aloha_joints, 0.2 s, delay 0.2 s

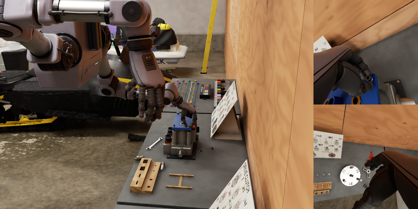R joints 1 118 97 -71 82 -137, 377 -456 1452, -40 23 -89, 71 -54 -46, 96, tips 15 -12 123, 26 105 124, 5 106 125, -16 106 122, -40 102 103. L joints -10 33 93 17 -49 27, 431 498 991, -1 0 -100, -95 -32 1, 12, tips 14 -33 124, 22 -61 126, 5 -59 125, -12 -43 56, -28 -40 51. Torso joints 698. Base. Camera 559 -1317 1753, -16 93 -33, 99 16 -2
[-0.171, 0.582, 1.631, 0.296, -0.861, 0.478, 0.13, 0.014, -0.033, 0.124, 0.022, -0.061, 0.126, 0.005, -0.059, 0.125, -0.012, -0.043, 0.056, -0.028, -0.040, 0.051, 0.012, 2.064, 1.697, -1.231, 1.431, -2.397, 1.00, 0.015, -0.012, 0.123, 0.026, 0.105, 0.124, 0.005, 0.106, 0.125, -0.016, 0.106, 0.122, -0.040, 0.102, 0.103, 0.698, 0.000, 0.000, 0.000]

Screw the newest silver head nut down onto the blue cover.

[0.021, 0.328, 1.487, -0.299, -1.316, 1.324, 0.12, 0.015, -0.033, 0.124, 0.022, -0.061, 0.127, 0.005, -0.059, 0.125, -0.012, -0.042, 0.056, -0.027, -0.040, 0.051, 0.012, 2.064, 1.697, -1.231, 1.431, -2.397, 1.00, 0.015, -0.012, 0.123, 0.026, 0.105, 0.124, 0.005, 0.106, 0.125, -0.016, 0.106, 0.122, -0.040, 0.102, 0.103, 0.698, 0.000, 0.000, 0.000]
